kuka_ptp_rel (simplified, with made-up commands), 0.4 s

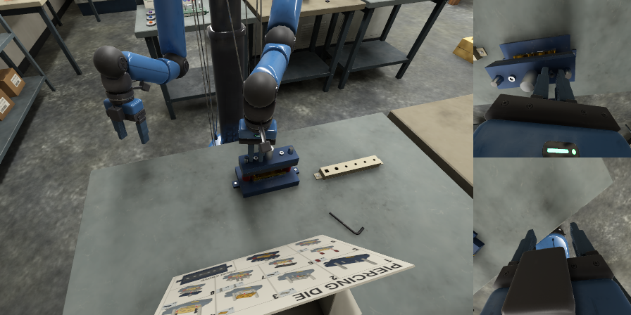R joints 30 7 119 0 -113 0, 431 -418 151, 18 -10 -98, -50 -87 0, 70. L joints -29 41 62 0 -103 -168, 592 -66 134, 0 0 -100, -30 -95 0, 17. Torso joints 767. Base. Camera 996 -209 645, -62 13 -77, 24 97 -3

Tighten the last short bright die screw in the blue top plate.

L: PTP_REL {A1 0.16, A2 -0.06, A3 1.34, A4 -0.20, A5 -1.26, A6 27.94}
